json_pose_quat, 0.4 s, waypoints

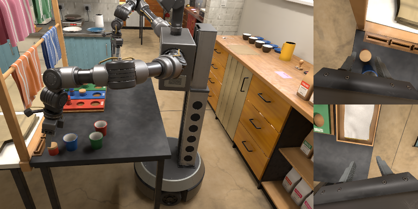R 441 -261 168, 10 1 -99, 49 -87 4, 61. L 584 568 79, 24 3 -97, 13 -99 0, 56. Base. Camera 171 1295 722, -3 -85 -52, -100 0 5
{"right": {"position": [0.441, -0.261, 0.168], "rotation": [0.007, 0.966, 0.253, 0.050], "gripper": 0.061}, "left": {"position": [0.584, 0.568, 0.079], "rotation": [0.007, -0.991, -0.062, -0.121], "gripper": 0.056}, "base": [0.000, 0.000, 0.000]}

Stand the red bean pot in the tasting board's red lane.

{"right": {"position": [0.441, -0.262, 0.167]}, "left": {"position": [0.583, 0.566, 0.035]}}
